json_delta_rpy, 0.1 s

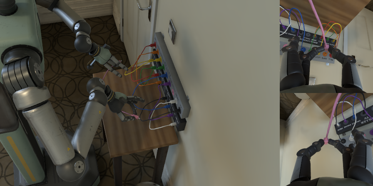R 454 -208 257, 62 -27 -73, 51 85 12, 7, tips 0 -14 144, 23 74 146, 0 11 146, -23 75 146. L 444 113 252, 65 6 -76, -21 97 -10, 7, tips 0 14 144, 23 -78 146, 0 -11 146, -23 -75 146. Base. Camera 241 -971 1551, 17 55 -82, 97 -24 4

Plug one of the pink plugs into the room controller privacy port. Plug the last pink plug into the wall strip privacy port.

{"right": {"position": {"x": 12.3, "y": -2.8, "z": 2.2}, "rotation": {"roll": 0.2, "pitch": -0.4, "yaw": 1.1}, "grip": 0.00}, "left": {"position": {"x": 10.3, "y": -9.9, "z": 1.2}, "rotation": {"roll": -0.4, "pitch": -0.3, "yaw": -3.9}, "grip": 0.00, "thumb": {"thumb_x": 0.0, "thumb_y": -2.2, "thumb_z": -0.5}, "middle": {"middle_x": 0.0, "middle_y": 2.9, "middle_z": -1.7}, "ring": {"ring_x": 0.0, "ring_y": -1.5, "ring_z": -0.4}}}
